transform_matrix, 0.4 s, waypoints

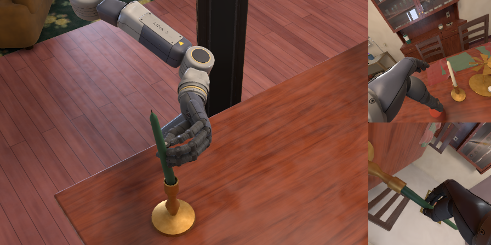R 700 -179 210, 70 -71 -11, 71 71 -7, 11, tips 15 32 125, 20 58 126, 4 58 126, -12 55 122, -27 53 109. L 415 503 377, 38 -4 -92, -72 -64 -27, 96, tips 15 12 123, 21 -106 124, 4 -106 125, -13 -107 122, -28 -104 102. Camera 1384 -157 963, -72 1 -70, 4 100 -2
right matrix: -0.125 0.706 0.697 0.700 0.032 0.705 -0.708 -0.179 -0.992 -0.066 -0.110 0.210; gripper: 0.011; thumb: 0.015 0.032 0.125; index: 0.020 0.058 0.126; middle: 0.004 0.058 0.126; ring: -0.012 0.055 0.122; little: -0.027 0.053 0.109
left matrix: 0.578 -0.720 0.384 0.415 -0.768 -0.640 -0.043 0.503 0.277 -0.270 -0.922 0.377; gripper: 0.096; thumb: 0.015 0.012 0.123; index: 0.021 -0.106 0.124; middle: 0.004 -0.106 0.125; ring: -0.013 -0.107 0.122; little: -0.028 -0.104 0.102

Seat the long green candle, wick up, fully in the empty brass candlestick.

right matrix: -0.045 0.711 0.702 0.692 -0.048 0.700 -0.712 -0.171 -0.998 -0.066 0.003 0.207; gripper: 0.000; thumb: 0.014 0.054 0.118; index: 0.020 0.044 0.121; middle: 0.004 0.053 0.123; ring: -0.012 0.053 0.121
left matrix: 0.578 -0.720 0.385 0.415 -0.768 -0.639 -0.043 0.503 0.277 -0.271 -0.922 0.377
